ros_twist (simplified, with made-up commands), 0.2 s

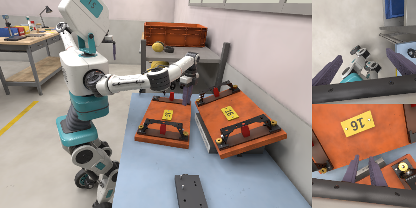R 508 -365 994, 0 0 -100, 95 32 0, 28. L 270 330 1109, 0 0 -100, 87 -50 0, 128. Base. Camera -174 -1085 1497, 48 74 -47, 85 -53 4

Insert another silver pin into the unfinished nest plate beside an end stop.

right_twist: {linear: {x: 0.000, y: 0.000, z: 0.000}, angular: {x: 0.00, y: 0.00, z: 0.00}}
right_gripper: {position: 0.028}
left_twist: {linear: {x: 0.000, y: 0.000, z: 0.000}, angular: {x: 0.00, y: 0.00, z: 0.00}}
left_gripper: {position: 0.128}
cmd_vel: {linear: {x: 0.000, y: 0.000}, angular: {z: -0.10}}
